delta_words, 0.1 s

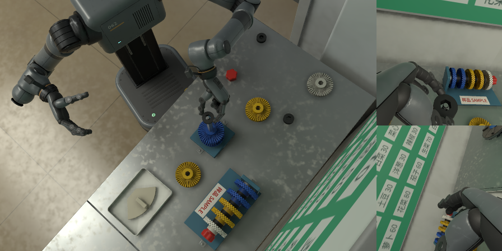R -473 1143 403, 99 -6 -10, -8 34 -94, 96, tips 17 -13 122, 29 106 124, 6 107 125, -18 107 121. L -82 1288 430, -37 74 -57, -88 -9 46, 23, tips 19 -19 124, 26 -71 125, 6 -45 64, -14 -43 56. Base. Camera 1534, -12 95 29, 99 12 0

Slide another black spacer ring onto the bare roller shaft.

R right 0 L down 6 tipaway 0 close 15t501493499i499507498m500500500r500500501 B500500500
